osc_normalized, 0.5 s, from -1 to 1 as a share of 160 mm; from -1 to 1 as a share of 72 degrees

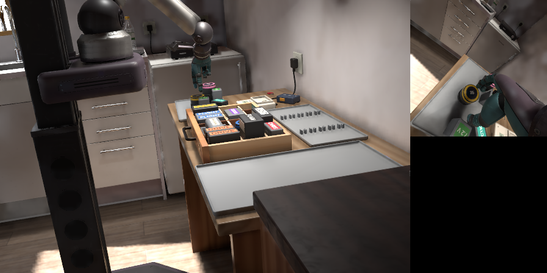R 382 408 869, -1 -1 -100, 8 100 -1, 65, tips 15 7 125, 24 88 126, 6 87 125, -10 41 66, -21 39 59. Base. Camera 68 -1181 1195, 19 93 -31, 97 -23 -10

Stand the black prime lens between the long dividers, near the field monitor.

[-0.013, 0.055, -0.062, 0.000, 0.000, 0.000, -0.35, 0.000, 0.000, 0.000, 0.000, 0.000, 0.000, 0.000, 0.000, 0.000, 0.000, 0.000, 0.000, 0.000, 0.000, 0.000, 0.000, 0.000, 0.000]
